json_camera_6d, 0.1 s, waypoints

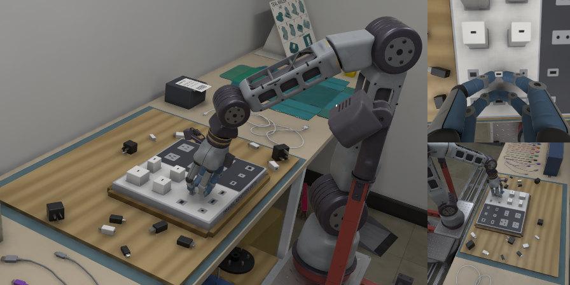R -35 115 1363, -30 79 54, 48 -36 80, 8, tips 19 -12 146, 18 13 145, -18 4 143, -18 -5 143. Base. Camera 789, 11 -89 -45
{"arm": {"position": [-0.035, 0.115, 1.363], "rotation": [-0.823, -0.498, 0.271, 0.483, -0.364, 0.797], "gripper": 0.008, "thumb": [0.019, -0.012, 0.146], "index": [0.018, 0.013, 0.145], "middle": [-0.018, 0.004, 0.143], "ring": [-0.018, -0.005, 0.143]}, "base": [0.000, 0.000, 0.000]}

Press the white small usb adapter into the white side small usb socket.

{"arm": {"position": [-0.035, 0.119, 1.365], "rotation": [-0.827, -0.494, 0.268, 0.475, -0.359, 0.803], "gripper": 0.000, "thumb": [0.019, 0.012, 0.133], "index": [0.018, -0.023, 0.124], "middle": [-0.018, -0.021, 0.125], "ring": [-0.018, 0.021, 0.126]}, "base": [0.000, 0.000, 0.000]}
